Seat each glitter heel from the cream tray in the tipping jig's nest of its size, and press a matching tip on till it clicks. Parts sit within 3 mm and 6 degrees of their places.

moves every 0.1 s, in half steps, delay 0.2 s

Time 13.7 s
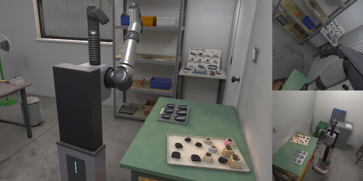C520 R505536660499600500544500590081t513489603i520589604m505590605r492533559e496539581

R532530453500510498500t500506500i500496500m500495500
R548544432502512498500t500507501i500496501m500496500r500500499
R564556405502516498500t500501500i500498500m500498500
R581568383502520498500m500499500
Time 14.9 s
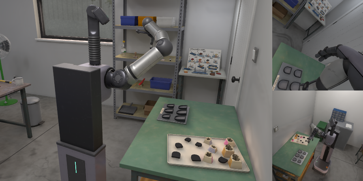C520 R537561617503600502568496573066t513500605i520578605m505579605r491534555e539546531

R593576358498528496500e532652408
R591576357498528496500
R591576355498528496500
R589576355498528496500e475648416
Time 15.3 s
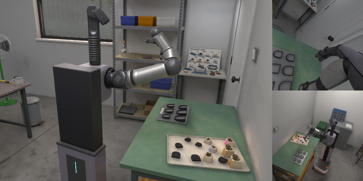C520 R553573594505600502578495562066t513500605i520578605m505579605r491534555e548569515

R589576353498528498500e459634422
R587578351496528498500e441616417
R585576351496528496500e429600418
R583576351496528496500e417578414
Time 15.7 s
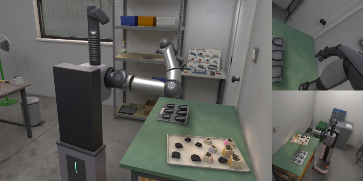C520 R567586570507600502586493550066t513500605i520578605m505579605r491534555e546593501

R583574351496528496500e411556416
R581574351496530496500
R579574350496528496500
R577576350496528496500
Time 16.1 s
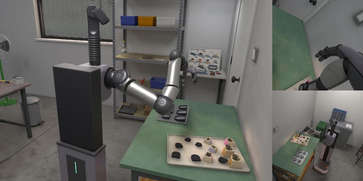C520 R582599546509600500593492536066t513500605i520578605m505579605r491534555e534608488

R577576352496528496500
R575576352496528496500
R575576352496528496500
R573578352498528496500e468502481
